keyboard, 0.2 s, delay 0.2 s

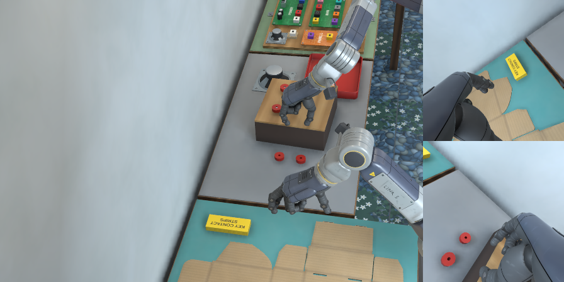R 117 1176 1339, 0 100 1, -99 0 14, 22, tips 15 21 124, 15 73 125, 6 44 73, -10 41 64, -22 40 58. L 92 1125 982, 0 100 0, 99 0 -17, 96, tips 15 12 123, 23 -106 124, 6 -106 125, -10 -40 66, -21 -39 60. Base. Camera 1288, -7 67 74, 100 10 0

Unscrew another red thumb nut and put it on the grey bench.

R> a5 r6 w44 e17 ring 0 -1 0
